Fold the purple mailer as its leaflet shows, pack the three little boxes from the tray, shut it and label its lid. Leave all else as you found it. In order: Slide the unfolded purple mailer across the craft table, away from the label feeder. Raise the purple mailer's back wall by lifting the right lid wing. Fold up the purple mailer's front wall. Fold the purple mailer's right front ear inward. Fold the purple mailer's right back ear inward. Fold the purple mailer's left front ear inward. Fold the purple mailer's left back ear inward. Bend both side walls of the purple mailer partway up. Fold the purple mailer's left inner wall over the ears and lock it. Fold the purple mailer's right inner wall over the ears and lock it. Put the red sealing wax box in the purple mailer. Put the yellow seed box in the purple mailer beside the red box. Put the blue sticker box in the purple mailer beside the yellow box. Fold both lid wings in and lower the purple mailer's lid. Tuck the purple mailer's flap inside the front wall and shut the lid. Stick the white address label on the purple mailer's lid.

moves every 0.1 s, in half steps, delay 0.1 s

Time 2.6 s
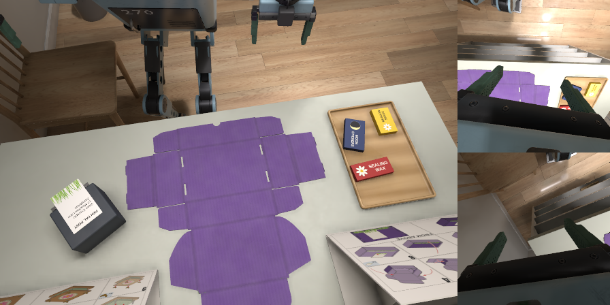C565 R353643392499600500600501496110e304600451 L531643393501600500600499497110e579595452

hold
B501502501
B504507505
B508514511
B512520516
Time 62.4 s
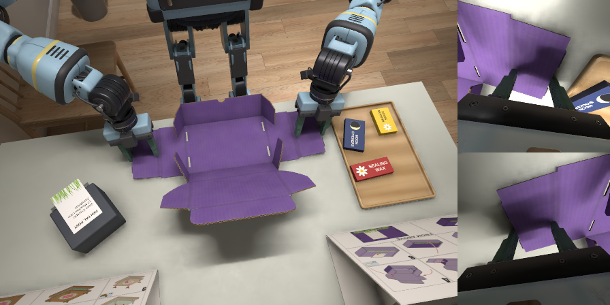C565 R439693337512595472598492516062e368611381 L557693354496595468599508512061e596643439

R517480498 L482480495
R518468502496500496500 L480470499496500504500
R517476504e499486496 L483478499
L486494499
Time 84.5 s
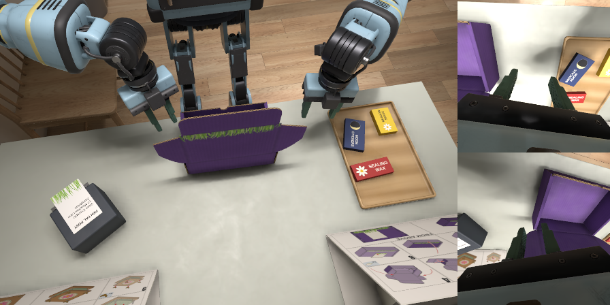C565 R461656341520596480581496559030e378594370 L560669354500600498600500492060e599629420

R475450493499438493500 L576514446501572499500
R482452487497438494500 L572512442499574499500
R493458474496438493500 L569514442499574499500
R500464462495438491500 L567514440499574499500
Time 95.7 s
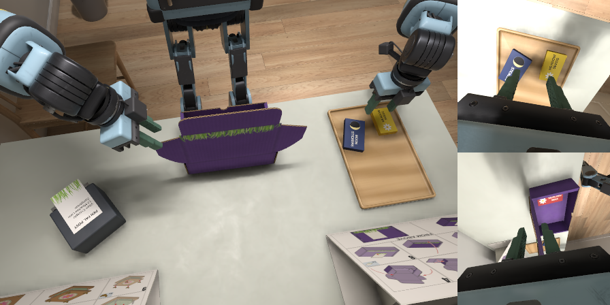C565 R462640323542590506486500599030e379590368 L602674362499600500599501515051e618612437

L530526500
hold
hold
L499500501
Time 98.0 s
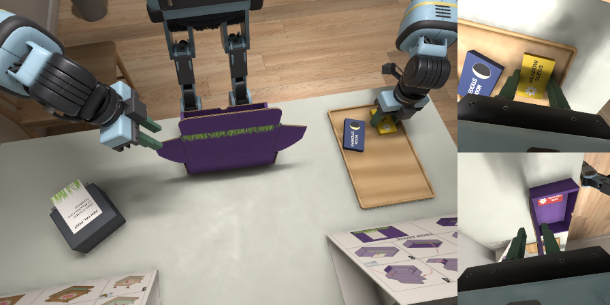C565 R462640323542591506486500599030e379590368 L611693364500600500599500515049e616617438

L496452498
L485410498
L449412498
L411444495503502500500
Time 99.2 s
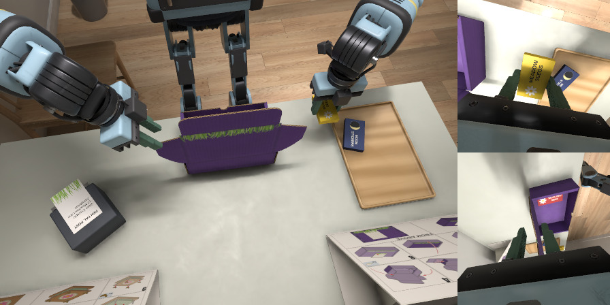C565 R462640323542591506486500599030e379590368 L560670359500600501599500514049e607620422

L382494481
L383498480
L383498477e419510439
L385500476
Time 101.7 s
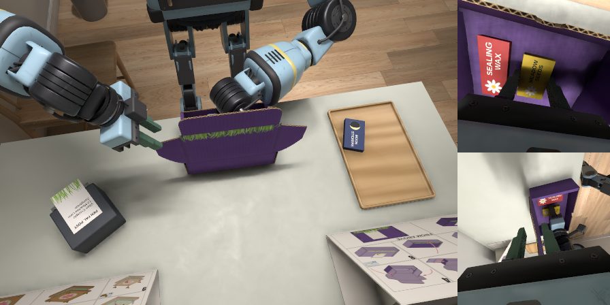C565 R462640323542591506486500599030e379590368 L501694347500600500599500513049e559634398

L500500500
hold
L500470500
L500420500
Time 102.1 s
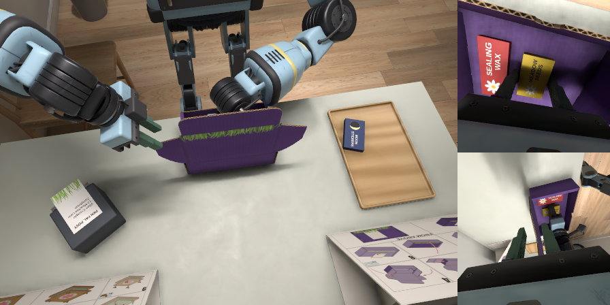C565 R462640323542591506486500599030e379590368 L501693347500600501599500513056e559634398

L517392504
L546396509
L581428517e576472509
L608464523
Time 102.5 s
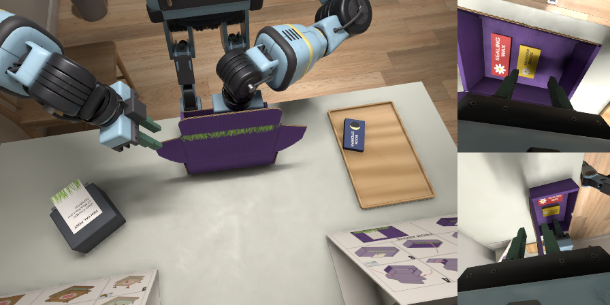C565 R462640323542590506486500599030e379590368 L507672348499600500599501513056e566629396

L622488526
L625496529
L623496528501504499500
L625496526501510499500
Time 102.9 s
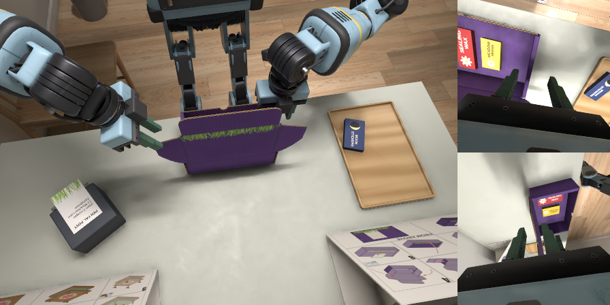C565 R462640323542590506486500599030e379590368 L533669354499600500599501513056e586626405

L619500520500528500500
L607504510500552500500
L589506502499568499500
L572506496499572499500e537466526
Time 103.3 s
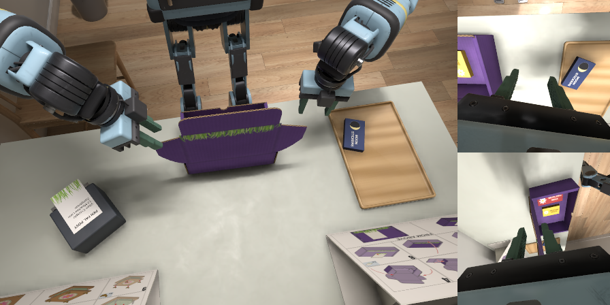C565 R462640323542590506486500599030e379590368 L558669358500600501599501485056e603621418

L560508494500574500500
L553508492500574500500
L546510493497574500500
L544508492497574500500
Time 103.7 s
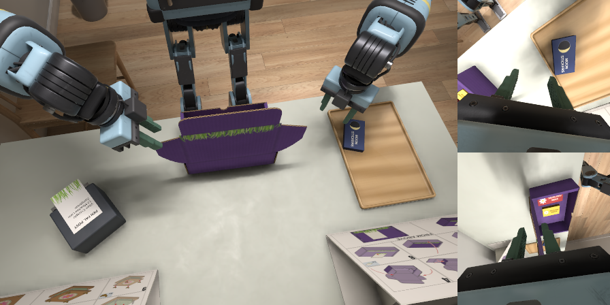C565 R462640323542591506486500599030e379590368 L570671357500600501577501436056e609615422

L541508492499574499500
L541508492499574499500
L541508492500574500500
L540508490500574500500
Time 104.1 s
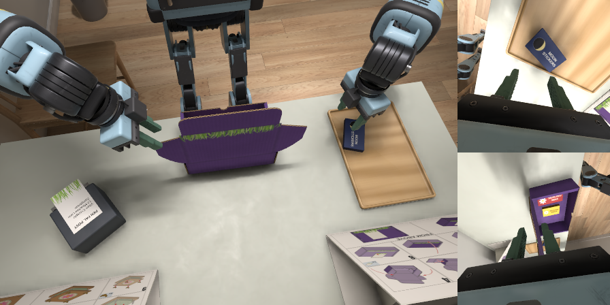C565 R462640323542591506486500599030e379590368 L579673355500600500532500405056e612612424

L537522490497570500500
L534544493497562500500
L524546497500542500500
L511524498500520500500
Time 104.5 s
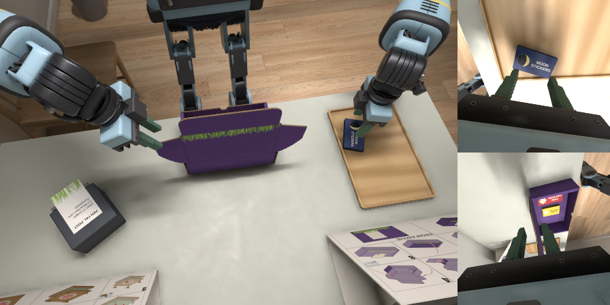C565 R462640323542591506486500599030e379590368 L587679354500600500485500401056e613612425

hold
hold
hold
hold
L501512501500500500540
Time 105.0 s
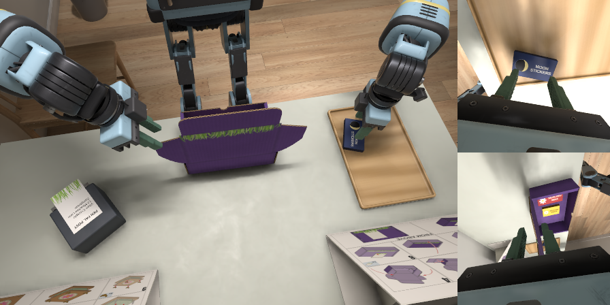C565 R462640323542591506486500599030e379590368 L588681353500600500480500402056e612613425

L501524501500500500540
L501530501500500500540
L503528503500498500535
L501534501
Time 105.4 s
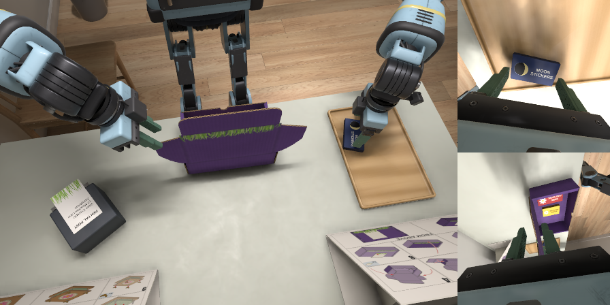C565 R462640323542591506486500599030e379590368 L588686354500600500480500402096e611614425

L500538500e493508495
L500532500
L501520499
hold
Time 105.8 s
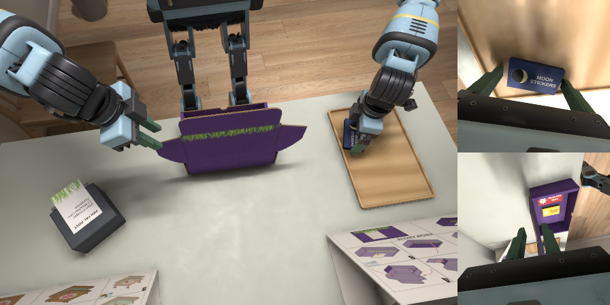C565 R462640323542591506486500599030e379590368 L588692354500600500481500402109e610616424

hold
hold
L500500500
L500500500500500500482
hold
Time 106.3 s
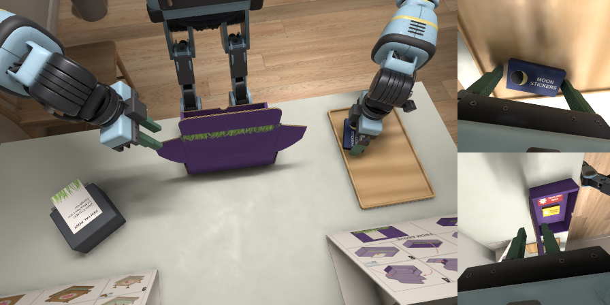C565 R462640323542591506486500599030e379590368 L588693354500600500481500402109e610617424

hold
hold
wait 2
L499492501
L496450501
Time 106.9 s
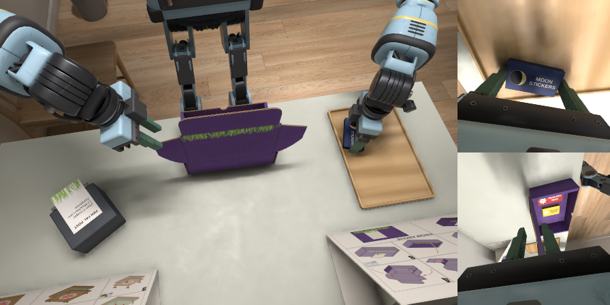C565 R462640323542591506486500599030e379590368 L588693354500600500481500402094e610617424

L484408501500496500500
L450408508500488500500
L414434516501480499500
L393454520501474499500
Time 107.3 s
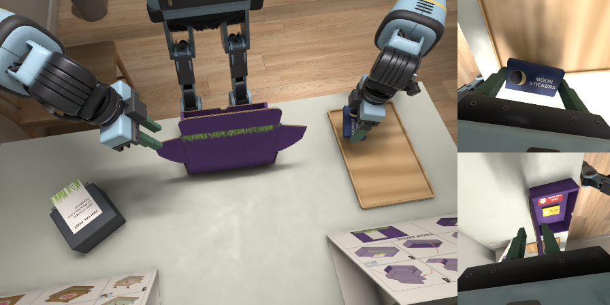C565 R462640323542591506486500599030e379590368 L581677355500600500486500401094e612612425

L386464515501472501500
L385474511501476501500
L381480504501482501500e454516444
L380488494500486500500
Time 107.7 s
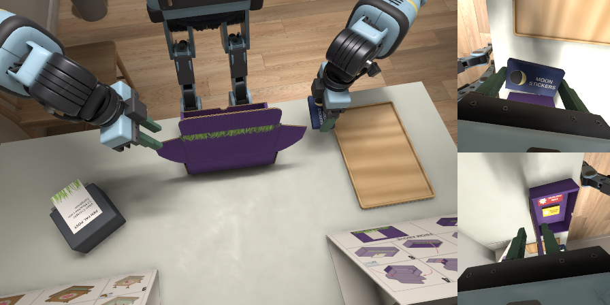C565 R462640323542591506486500599030e379590368 L557670358500600500505500400094e607615418

L380492485500490500500
L380496482501494501500
L382502478501496501500
L395518475500496500500
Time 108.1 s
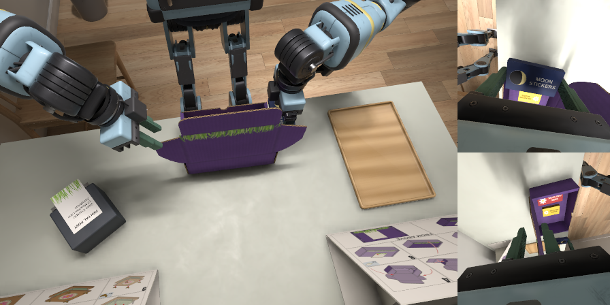C565 R462640323542591506486500599030e379590368 L531669355500600500512500401094e593619405

L413528477
L450522487
hold
hold
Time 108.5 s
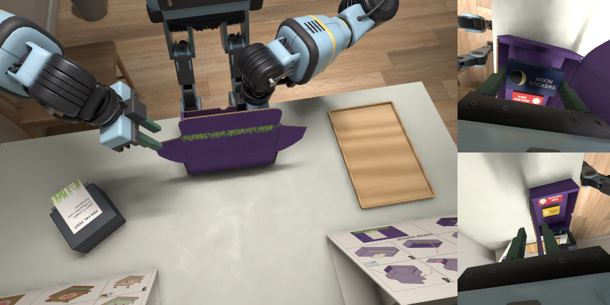C565 R462640323542591506486500599030e379590368 L516673351500600500513500401094e577622396

hold
L500534500
L501568501
L501584504
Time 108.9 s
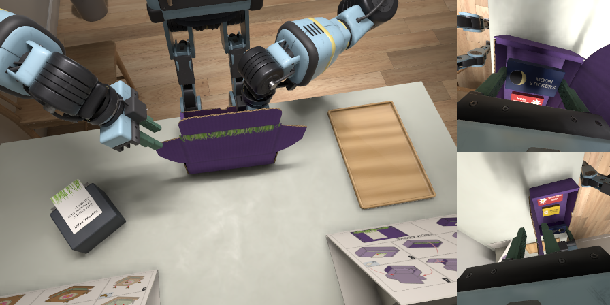C565 R462640323542591506486500599030e379590368 L516678351500600500513500401094e577623397

L500578500
L500558500
L500534500
L500514500
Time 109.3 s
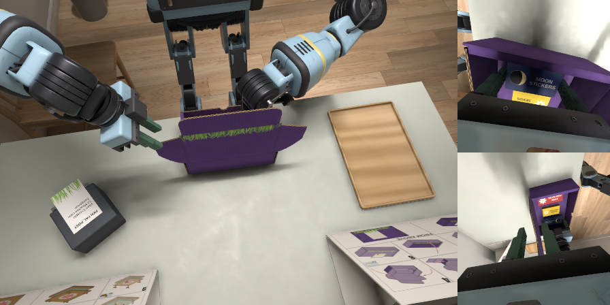C565 R462640323542591506486500599030e379590368 L516692351500600500513500401094e575629400

L500506500
L500502500
hold
hold
L500500500500498500507
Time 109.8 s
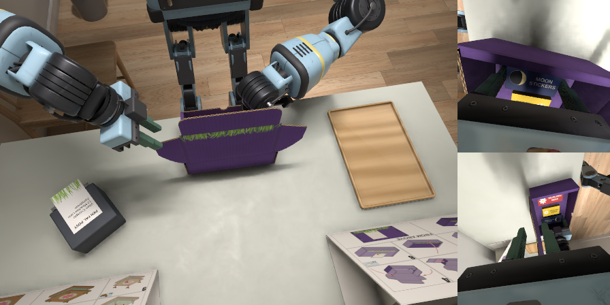C565 R462640323542591506486500599030e379590368 L516694351500600500513500401094e574630400

hold
hold
hold
L500494500
L500458500e510478491
